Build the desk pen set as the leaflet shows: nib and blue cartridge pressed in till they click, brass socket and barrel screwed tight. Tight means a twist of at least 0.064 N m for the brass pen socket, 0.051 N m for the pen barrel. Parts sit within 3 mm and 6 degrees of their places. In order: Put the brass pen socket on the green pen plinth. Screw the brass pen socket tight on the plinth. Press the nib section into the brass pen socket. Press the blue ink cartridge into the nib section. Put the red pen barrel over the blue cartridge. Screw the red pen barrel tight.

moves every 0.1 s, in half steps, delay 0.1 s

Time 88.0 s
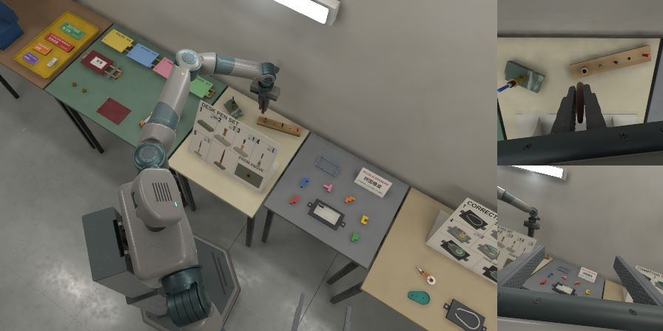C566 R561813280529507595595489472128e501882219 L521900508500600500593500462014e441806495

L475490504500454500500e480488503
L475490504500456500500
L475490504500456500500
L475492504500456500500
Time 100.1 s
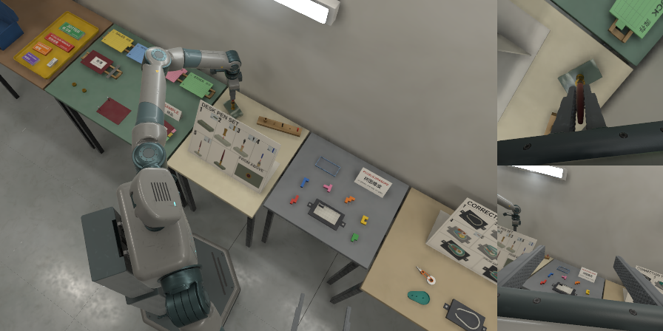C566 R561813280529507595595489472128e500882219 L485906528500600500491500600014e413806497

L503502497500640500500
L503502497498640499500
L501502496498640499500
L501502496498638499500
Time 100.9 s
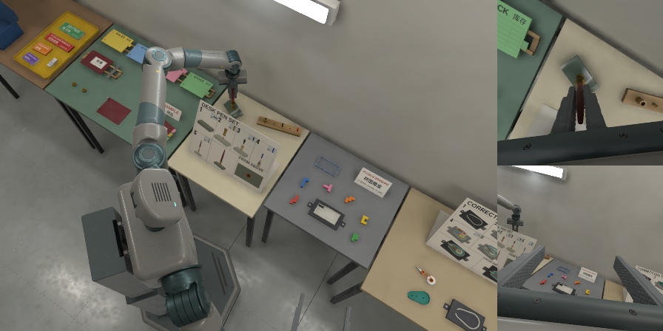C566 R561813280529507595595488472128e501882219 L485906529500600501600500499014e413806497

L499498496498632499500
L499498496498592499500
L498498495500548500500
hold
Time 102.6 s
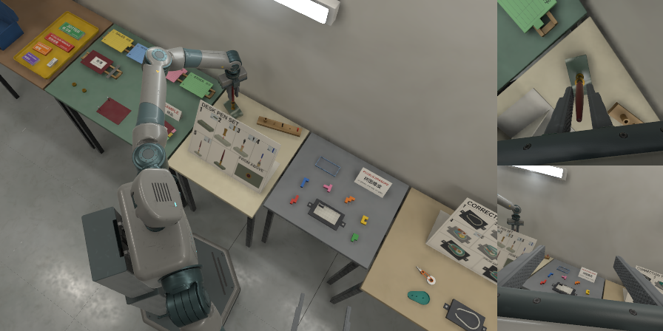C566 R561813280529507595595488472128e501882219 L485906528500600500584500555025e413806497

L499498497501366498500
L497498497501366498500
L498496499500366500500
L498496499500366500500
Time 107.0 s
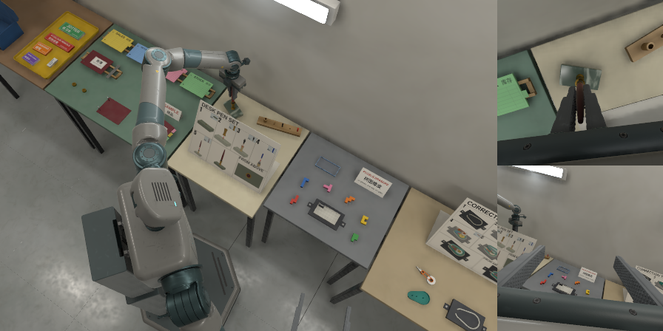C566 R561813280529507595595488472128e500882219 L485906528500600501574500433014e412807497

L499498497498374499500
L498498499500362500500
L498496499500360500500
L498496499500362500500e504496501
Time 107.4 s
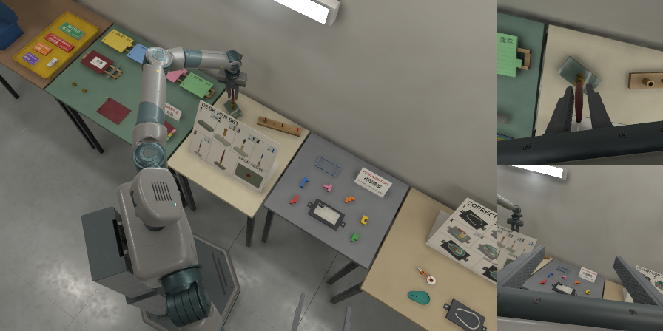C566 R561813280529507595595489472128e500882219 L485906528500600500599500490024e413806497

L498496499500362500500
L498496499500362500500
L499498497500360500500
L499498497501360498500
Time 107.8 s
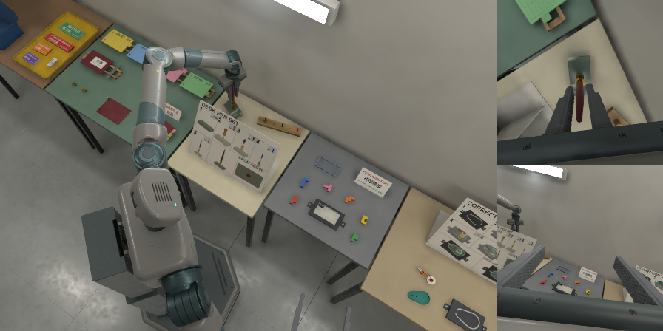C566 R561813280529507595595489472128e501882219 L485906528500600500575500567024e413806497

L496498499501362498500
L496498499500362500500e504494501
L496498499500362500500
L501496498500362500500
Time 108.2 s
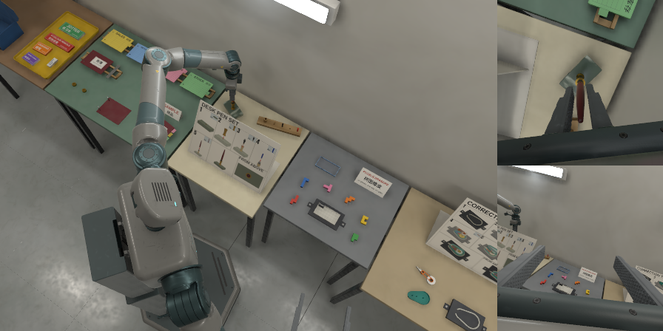C566 R561813280529507595595488472128e501882219 L485906528500600500501500600024e412806497

L499496497500362500500
L499498497500360500500
L499498497500360500500
L499498497500362500500
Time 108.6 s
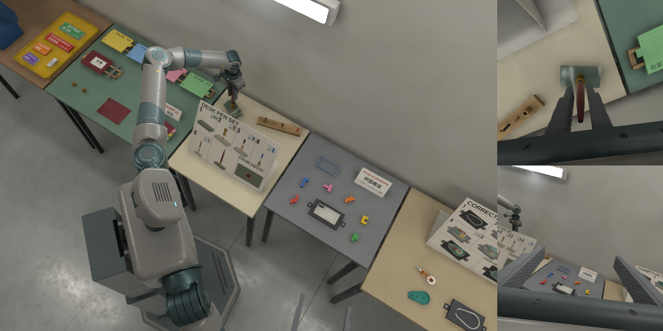C566 R561813280529507595595489472128e501882219 L485906528500600500426500568024e413806497

L499498497500362500500e504494501
L499498497500370500500
L499496497500408500500
L499496497500458500476
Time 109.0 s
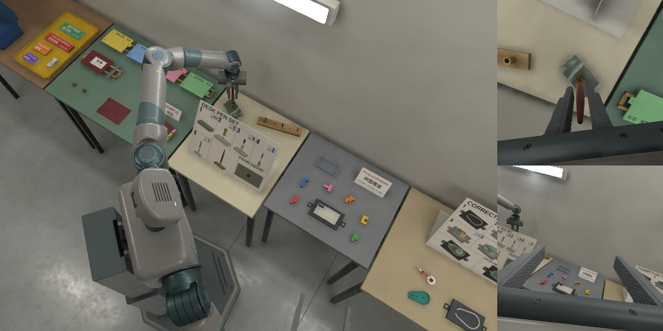C566 R561813280529507595595489472128e501882219 L485906528500600500400500492024e413806497

L496498499502530501500
L498498499502586501500
L498498499500622500500
L498500499500634500500
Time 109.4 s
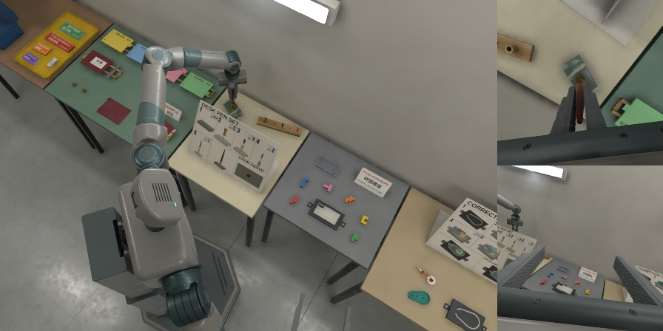C566 R561813280529507595595489472128e501882219 L485906528500600500400500494014e413806497

L498500499500638500500e506498500
L500502500502640501500
L500502500502640501500
L500504500500638500500
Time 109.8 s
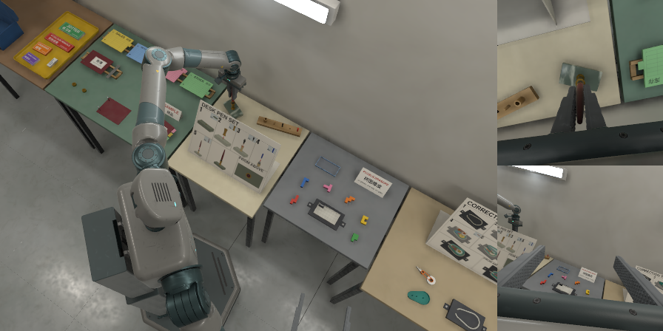C566 R561813280529507595595488472128e501882219 L485906528500600500427500568014e413806497

L500504500500638500500
L501502498501638498500
L501504498501640498500e506498502
L503504499501640498500
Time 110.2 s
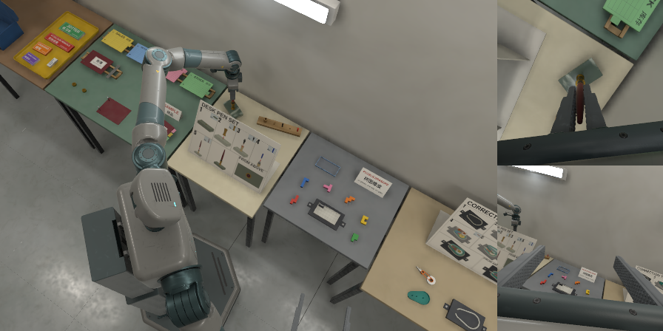C566 R561813280529507595595489472128e500882219 L485906528500600500501500600014e413806497

L503504497500640500500
L501504496500638500500
L501502496500638500500
L501502496500640500500
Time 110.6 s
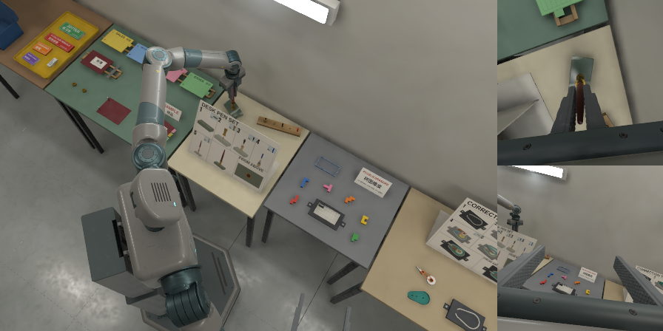C566 R561813280529507595595489472128e501882219 L485906529499600500575500566014e413806497

L501502496500640500500
L502500494498640499500e504496501
L500500494498638499500
L500498494500632500500
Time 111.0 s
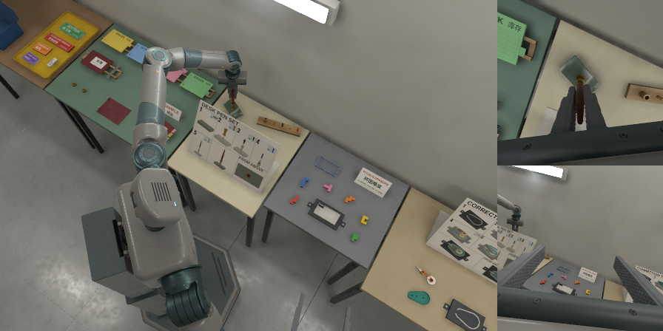C566 R561813280529507595595488472128e501882219 L485906529500600501599500488014e413806497

L498498495500592500500
L498498495500548500500
hold
hold
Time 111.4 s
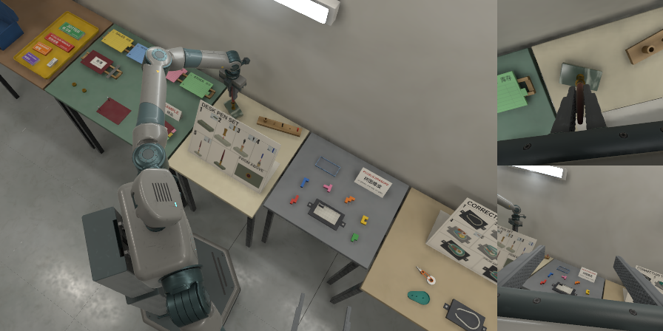C566 R561813280529507595595489472128e501882219 L485906528500600501575500434014e413806497

hold
L497498497498454499510
L497498497498408499500
L499498497498374499500
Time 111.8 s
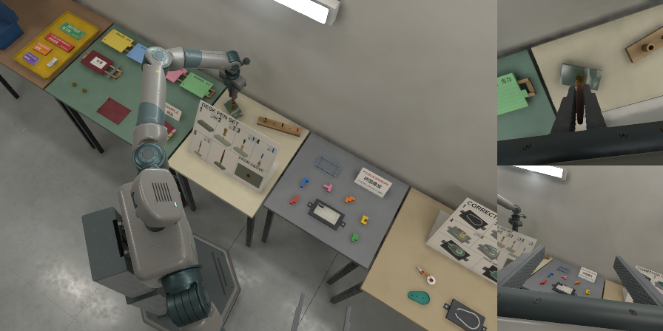C566 R561813280529507595595488472128e501882219 L485906528500600501578500437019e412806497

L501498498500364500500e508494501
L499498497500362500500
L498498499500360500500
L496498499500360500500
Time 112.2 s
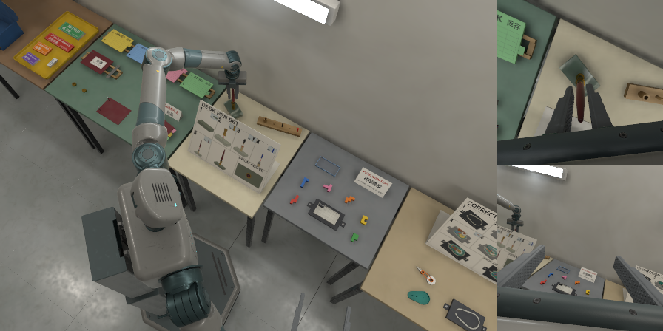C566 R561813280529507595595488472128e501882219 L485906528500600500599500510024e413806497

L496498499500362500500
L499498497500362500500
L499496497501362498500
L498498499501360498500e504494501
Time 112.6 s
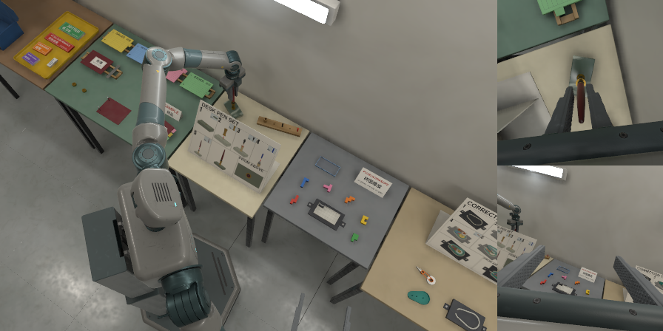C566 R561813280529507595595489472128e501882219 L485906528500600500559500581024e413806497

L498498499500362500500
L499498497500362500500
L499498497500362500500
L497498497500360500500
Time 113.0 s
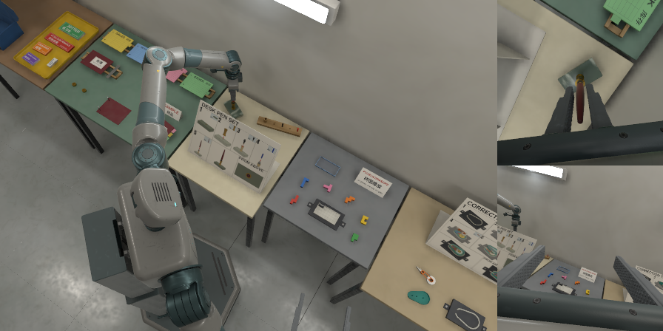C566 R561813280529507595595488472128e501882219 L485906528500600500480500598024e413806497

L499496497500360500500
L499496497501362498500
L499498497500362500500
L498498499500362500500e504494501
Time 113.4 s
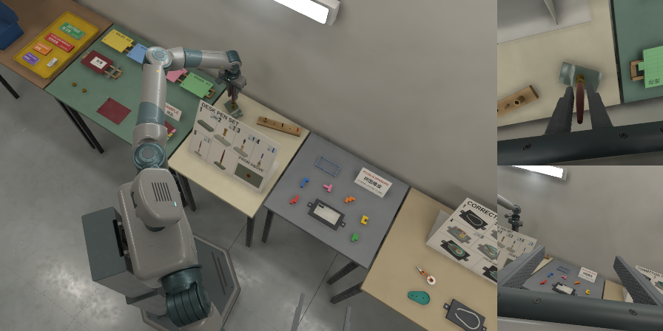C566 R561813280529507595595489472128e501882219 L485906528500600500414500551024e413806497

L499496497500368500500
L501496498500408500500
L499496497500458500476
L498498499500526500500
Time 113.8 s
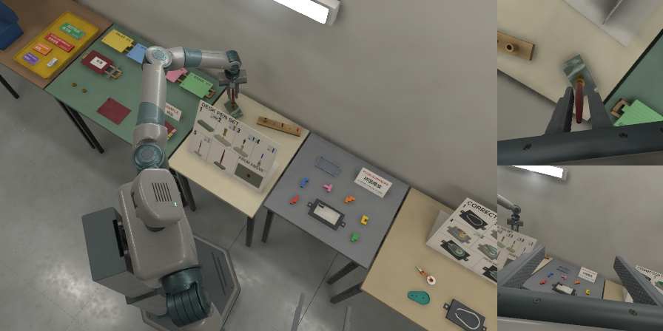C566 R561813280529507595595489472128e501882219 L485906528500600500402500478024e413806497

L496498499502580501500
L496500499502612501500
L498500499500624500500
L498502499500626500500
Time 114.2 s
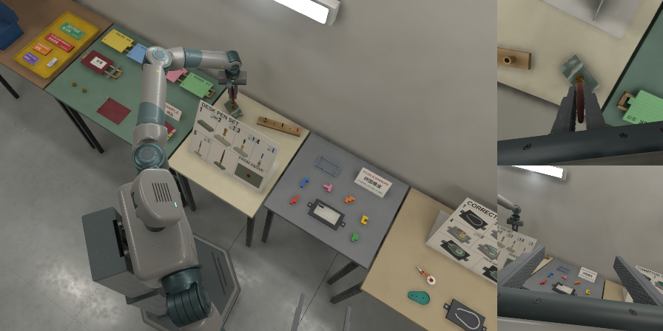C566 R561813280529507595595489472128e501882219 L485906528500600500400500510014e413806497

L498504499500626500500e506498500
L498504499500626500500
L498506499500628500500
L498506499500628500500
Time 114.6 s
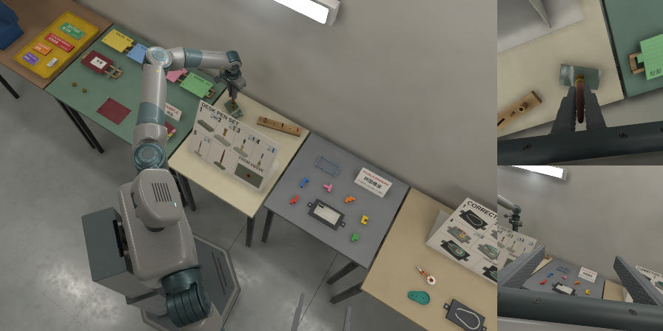C566 R561813280529507595595488472128e501882219 L485906528500600500434500575014e413806497

L499508497500628500500
L499508497500626500500
L499510497498626499500
L499510497497628501500e506500500
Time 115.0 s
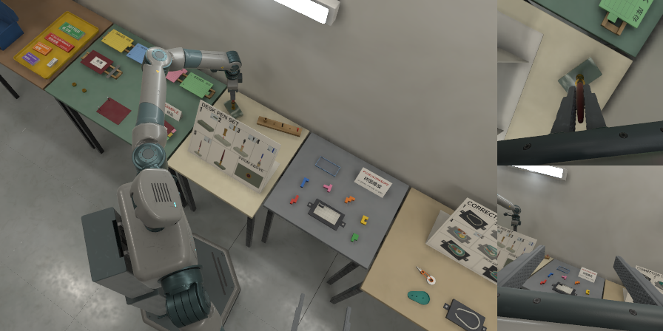C566 R561813280529507595595489472128e501882219 L485906528500600501505499600014e413806497

L499512497497628501500e513498500
L499512497500628500500
L499514497500626500500
L497516497500628500500
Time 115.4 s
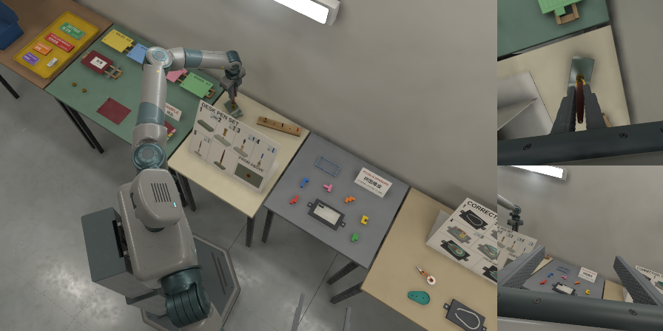C566 R561813280529507595595489472128e501882219 L485906528500600501573500569014e413806497

L497516497499626502500
L497516497499616502500
L497516497499604502500
L497516497498596499500
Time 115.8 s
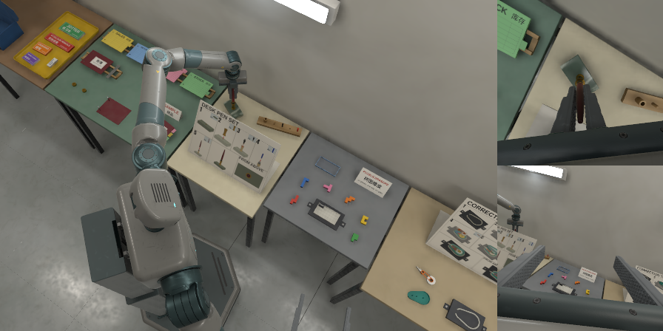C566 R561813280529507595595489472128e500882219 L485906528500600501600500501014e413807497

L498516495498590499500e506500502
L498516495500580500500
L498516495499568502500
L497516497499546502500
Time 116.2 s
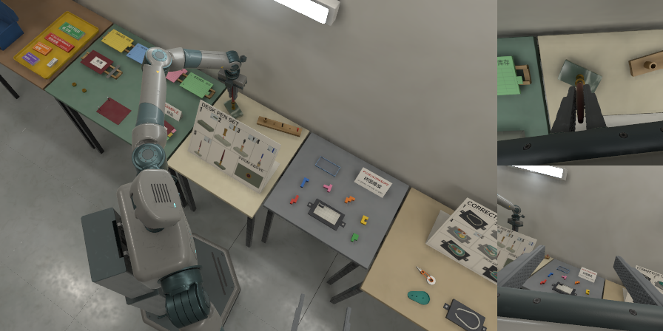C566 R561813280529507595595489472128e501882219 L485906528501600501586500449014e413806497

hold
hold
L497514497
hold
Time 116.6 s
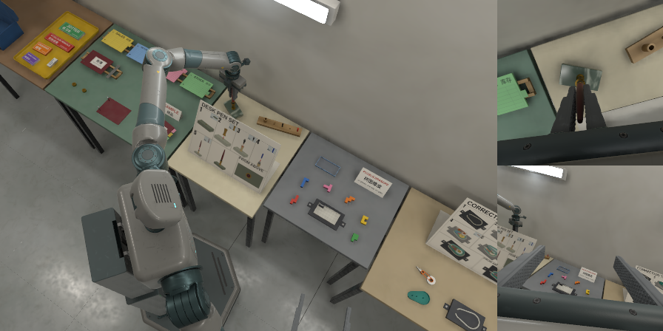C566 R561813280529507595595489472128e501882219 L485907528500600501575501434014e413806497

hold
L497506497
L497498497498502499521
L497496497
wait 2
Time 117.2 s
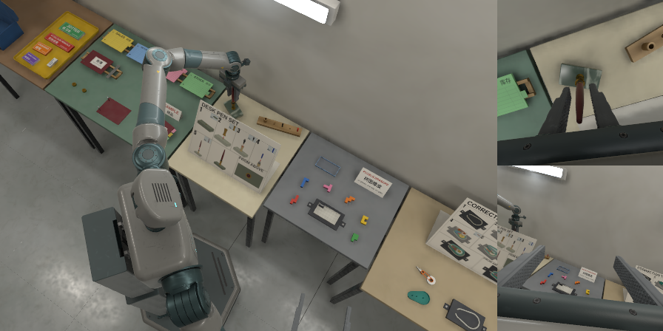C566 R561813280529507595595489472128e501882219 L485907528500600500574500433035e413806497

L497494497500500500507
L499488497
L499480497500500500516
L501462498
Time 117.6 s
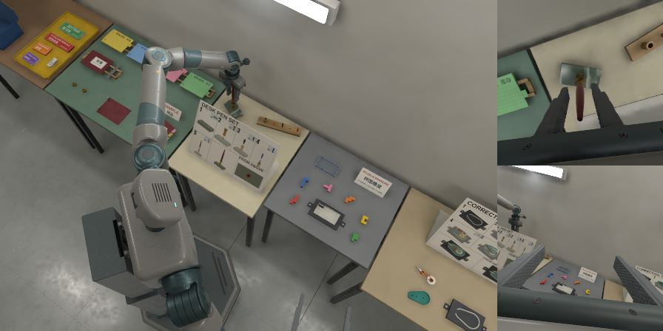C566 R561813280529507595595488472128e501882219 L485906528500600500574500433042e412806497

L499446497500500500517
L501424498504500499500
L500412500508500496505
L499406502515500493500
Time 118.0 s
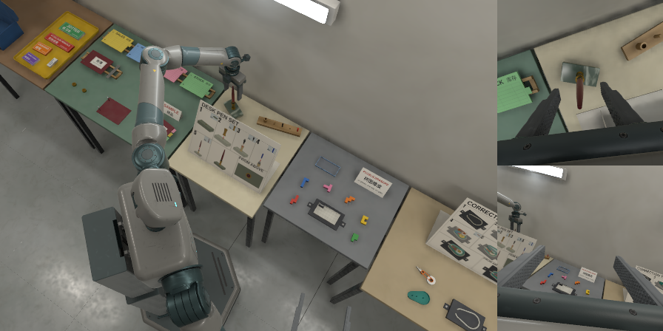C566 R561813280529507595595489472128e501882219 L485898528500600501574500433075e410805496

L501412504520500490500
L502424507530500487500
L503438510536500483500
L503452510539500480500
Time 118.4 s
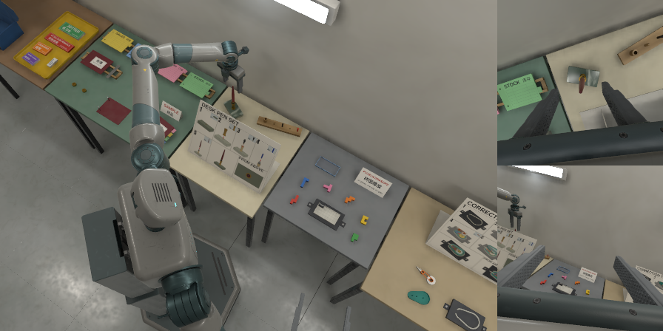C566 R561813280529507595595488472128e501882219 L486883529506599512574504433080e401803495

L505460510539500480500
L505462510541500481500
L505464508542500479500
L504464508542500479500
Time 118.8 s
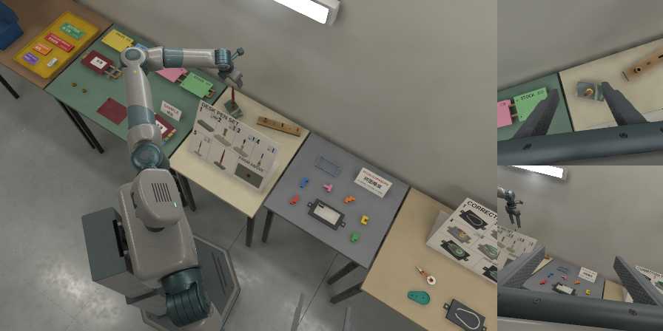C566 R561813280529507595595489472128e501882219 L487875531516592536575512435080e392803493

L504464508542500479500
L504462508542500479500
L504462508541500481500
L504462506538500482500
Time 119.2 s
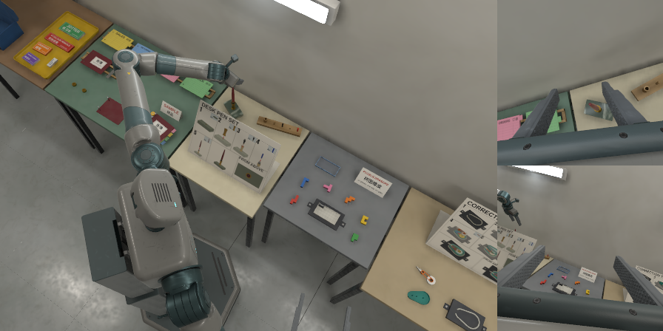C566 R561813280529507595595489472128e501882219 L487869533527577557577518439080e385804491

L502468505533500484500
L501474503526500488500
L500482500518500492500
L498488499
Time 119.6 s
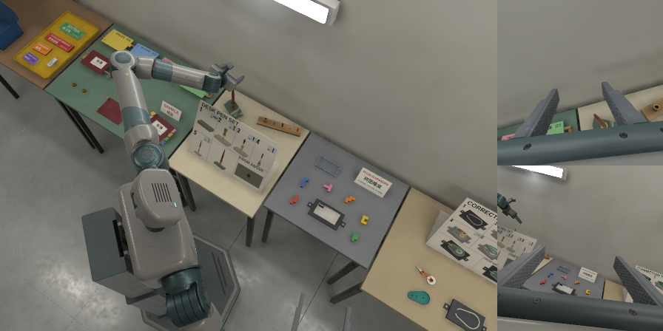C566 R561813280529507595595489472128e501882219 L488864534534561572579523443080e382805490

hold
hold
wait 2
L499498497501500498500
hold
